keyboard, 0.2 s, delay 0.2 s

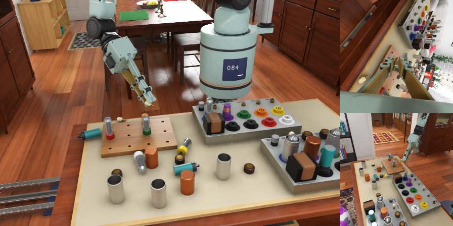R -99 508 952, 53 64 -55, 42 -76 -49, 15. Base. Camera 617, -2 52 86, 100 3 0

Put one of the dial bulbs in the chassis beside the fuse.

> d15 r2 w1 k3 q7 j3 x7
